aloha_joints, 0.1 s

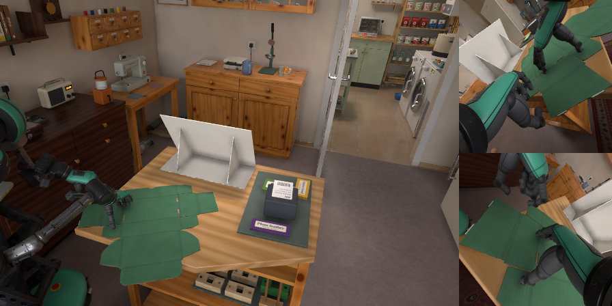R joints 51 28 -42 95 73 -79 -45, 506 -40 14, 9 2 -100, 5 100 2, 96, tips 15 -12 122, 21 106 124, 3 107 125, -13 107 122, -28 104 102. L joints 11 13 -43 137 -26 -94 41, 406 54 27, 25 2 -97, -96 -8 -25, 28, tips 16 -17 106, 16 -76 108, 6 -43 74, -10 -40 66, -22 -39 60. Torso joints 229. Base. Camera 801 -950 791, 11 86 -49, 99 -11 3
[0.189, 0.230, -0.747, 2.396, -0.461, -1.640, 0.713, 0.29, 0.016, -0.017, 0.106, 0.016, -0.076, 0.108, 0.006, -0.043, 0.074, -0.010, -0.040, 0.066, -0.022, -0.039, 0.060, 0.897, 0.492, -0.726, 1.665, 1.268, -1.382, -0.782, 1.00, 0.015, -0.012, 0.122, 0.021, 0.106, 0.124, 0.003, 0.107, 0.125, -0.013, 0.107, 0.122, -0.028, 0.104, 0.102, 0.229, 0.000, 0.000, 0.000]

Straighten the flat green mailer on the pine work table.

[0.192, 0.228, -0.746, 2.394, -0.460, -1.641, 0.712, 0.29, 0.016, -0.017, 0.106, 0.016, -0.076, 0.108, 0.006, -0.043, 0.074, -0.010, -0.039, 0.065, -0.021, -0.040, 0.060, 0.886, 0.494, -0.728, 1.657, 1.269, -1.376, -0.792, 0.92, 0.019, -0.008, 0.123, 0.021, 0.106, 0.124, 0.005, 0.096, 0.127, -0.013, 0.107, 0.122, -0.028, 0.104, 0.102, 0.229, 0.000, 0.000, 0.000]
